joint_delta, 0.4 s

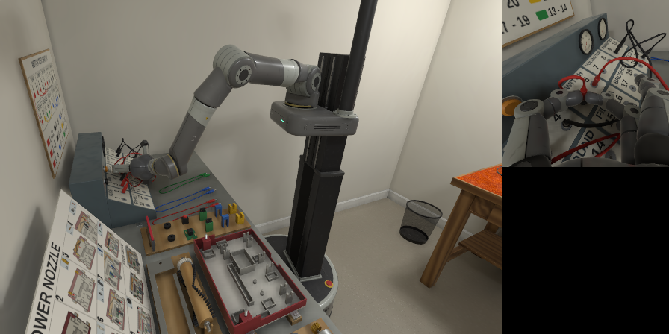R joints -33 77 -22 88 91 -55 114, 785 -21 116, 73 -62 -30, -68 -66 -31, 3, tips 0 -17 160, 30 95 176, 0 10 161, -30 94 176. Torso joints 920. Base. Camera 566 1035 609, -26 -87 -43, -96 26 6

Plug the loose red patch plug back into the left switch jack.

R497508503496517492492497t500519486i500500500m500471478r500500500
